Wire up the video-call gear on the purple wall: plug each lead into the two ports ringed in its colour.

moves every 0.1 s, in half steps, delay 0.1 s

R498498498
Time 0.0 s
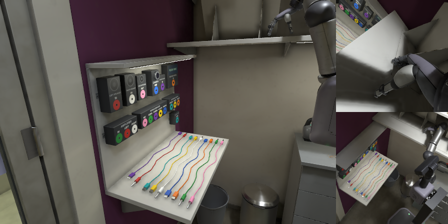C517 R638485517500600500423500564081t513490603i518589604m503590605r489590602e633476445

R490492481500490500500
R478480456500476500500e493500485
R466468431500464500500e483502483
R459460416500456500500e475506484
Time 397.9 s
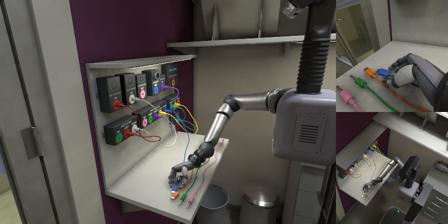C517 R501632423474561425406500533013t514521604i513557605m505537562r492534555e577568495

Rt499504500i500495500
Rt499504500i500495500
Rt499504500i500495500
Rt499500500
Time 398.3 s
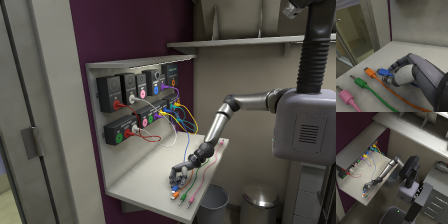C517 R501632423474561425406500533008t514525605i514554606m505537562r492534555e577568495

Rt499505498i500494498
Rt499511497i501489496m500500498r500500498
R502502496t500514496i502486495m500500497
R502494496r500500497
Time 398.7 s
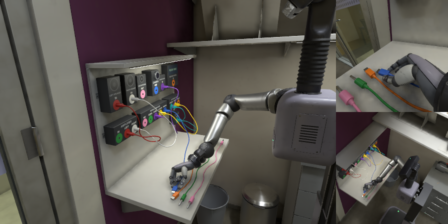C517 R501632422474561425406500533006t514525604i513551605m505537561r492534555e577568495

R502484496m500500497
R500470498t500511497i501489497m500500497r500500498
R500460498t500507498i501493498r500500498
R500466498t500506498i500494498m500500497r500500498
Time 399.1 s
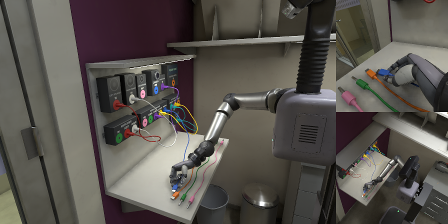C517 R501629422474561425406500533006t513526605i513552606m506537558r492534552e577566496

Rr500501498
R500490498
Rt500507499
hold
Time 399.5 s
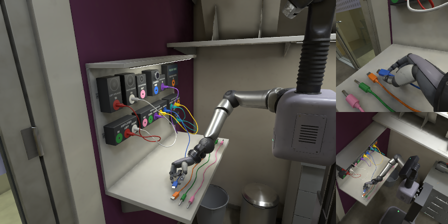C517 R501626422474561425406500533007t513525604i513552605m506537555r492535550e577563496

hold
hold
R500510498
R500522498
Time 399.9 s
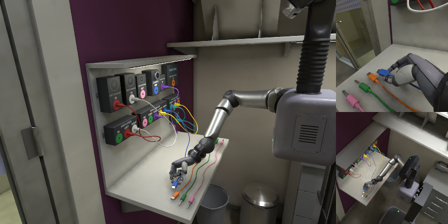C517 R501626422474561425406500533007t513525605i513552605m506537555r492535550e577562496

R500534498
R500536498t500505499i501495499m500500501
R500528498t500502500i500498500m500500501
Rt500499500i500501500m500500499
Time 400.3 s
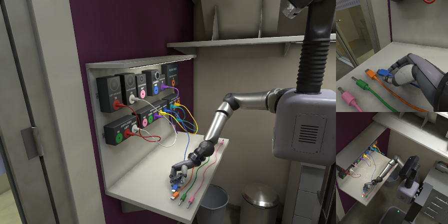C517 R501630422474561425406500533007t513525605i513552606m506537556r492535550e577566495

Rt500498500i500502500m500500499
Rt500496500i500503500
Rt499495500i500505500
Rt499492500i500509500m500500502r500499503
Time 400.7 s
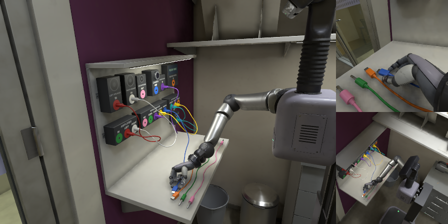C517 R501631422474561425406500533010t514523605i513554605m506537555r492535550e577567495

Rt498492499i499510499r500499504
Rt498493499i499508499m500500505r500499504
Ri499505500m500500505r500500503
Rt497497499m500500505
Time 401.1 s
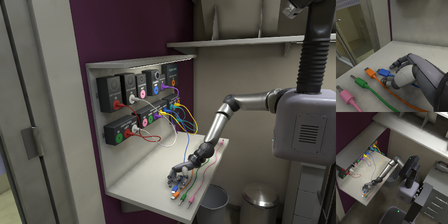C517 R501632422474561425406500533021t514517604i513562604m506537559r492534554e577568495

R502500498t499501500
R500498498t500507500i501496500m499500500
Rt500512499i501491499m500500497r500500498
Rt500512498i501489498
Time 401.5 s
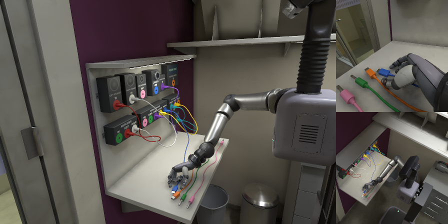C517 R501631422474561425406500533018t513519604i513562605m505537562r492534555e577567495

Rt500510498i500491498m500500497r500500497
Rt499493501i499505501m500500502r500500502
Rt500490502i499507502m500500502
R500498498t499489502i499508502
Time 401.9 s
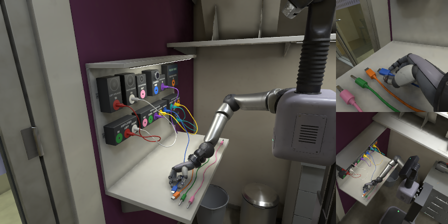C517 R501631422474561425406500533011t513524603i513557604m505536560r492534554e577567495

Rt500494501i500502500m500500502
R500494498t500498500
R500492498
R500490498t500501500
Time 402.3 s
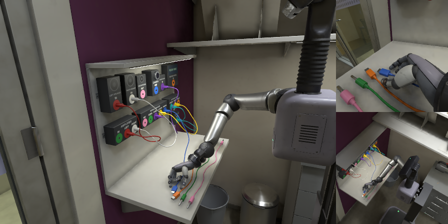C517 R501631422474561425406500533020t513516605i513561605m505536562r492534555e577567495

R500494496500502500500
R497496490506510499500t500506499i500496499m500500499
R495498484512518495500t500502500i500499500m499500500
R495504484512518495500t500504499i500497500
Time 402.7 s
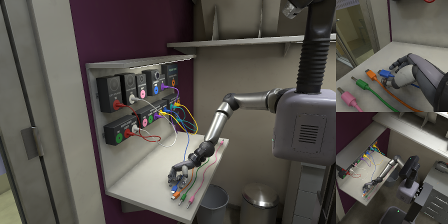C517 R501630421472563427407500536015t513520604i513559605m505536562r492534555e575565494

R497510488t500499500i500501501m500500501
Rt500503500i500498500m501500500
Rt500498500i500501500
hold
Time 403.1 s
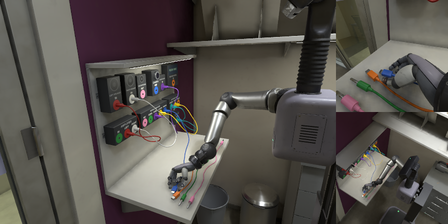C517 R500631420469566431409500541014t513521604i513559605m505536562r492534555e572564492

R500502498t499503500i500497500
hold
Rm499500500
Rt499504500i500496500
Rt499504500i500496500
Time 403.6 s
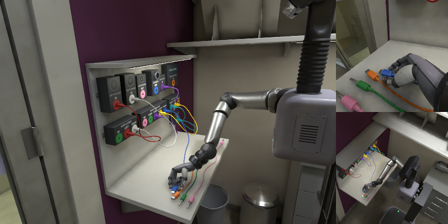C517 R500631420469566431409500541012t514522604i513557605m506536562r492534555e572564492

Rt499504500i500496500
Rt499504500i500495500
Rt499504500i500495500
Rt499502499i500497499
Rt499506498i500493498m500500499r500500499
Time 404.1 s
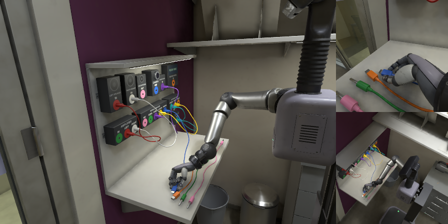C517 R500631420468566431409500542007t514526605i513554606m505536562r492534555e572564492

Rt500511496i501489496m500500497r500500497
Rt500512496i501488496
R502500498t500511497m500500497
R502494498m500500497r500500498
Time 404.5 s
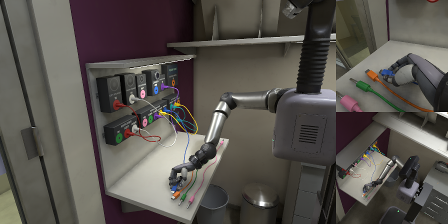C517 R500631420468566431409500542005t514527604i513553605m505536560r492534553e572564492

R502484498r500500498
R500470498m500500497r500500498
R500460498t500508498i501492498r500500498
R500466498t500505499i501495499m500500498r500501498
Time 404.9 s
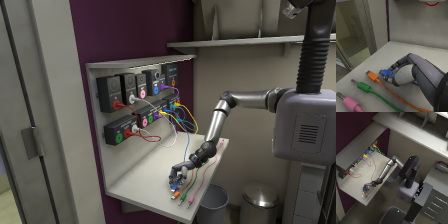C517 R501629420469566431409500541005t513527604i513553605m505537556r492534550e572562492

Rm500501499
hold
Rm500500501r500501500
hold
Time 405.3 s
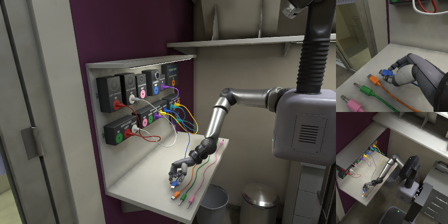C517 R500626420469566431409500541006t513526605i513553606m505537556r492535549e572559493

hold
R505468508500506496500t501507498i501493498
R508438521501514494500i501492498m500500499
R511408537501526488500t501508498
R514396549501536484500m500501499
R515394561502544482500r500500499
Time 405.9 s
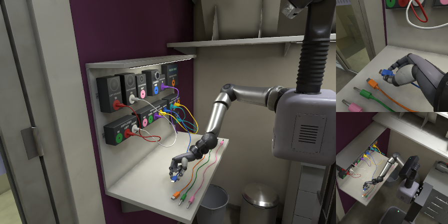C517 R501619423467566433411502546006t513527604i513553606m505537555r492536549e573552494

R516396568502548482500t501509498i501490497m500501499e542394506
R514400569503550484500t501511497i501489496m500500499e542404500
R512406569503552486500t501512496i502487496r500501499e542420500
R510410569505554490500t501514495i503486495m500500499e539426495
